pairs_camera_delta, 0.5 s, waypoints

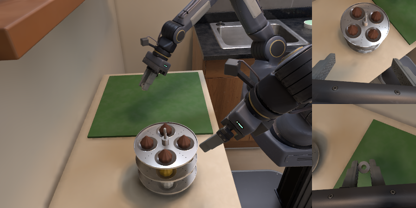R -46 -71 925, -49 85 21, -51 -47 72, 21. L 145 61 547, -38 47 79, 65 -47 59, 110. Base. Camera 659, -6 -81 -58

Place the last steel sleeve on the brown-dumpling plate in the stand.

R: position x=+45 y=+71 z=-182 rotation rx=-0.3 ry=-7.2 rz=-5.1 grip=-20 | L: position x=+0 y=+0 z=+0 rotation rx=+0.1 ry=+0.0 rz=+0.0 | base forward=+0 left=+0 turn_left=+0.0
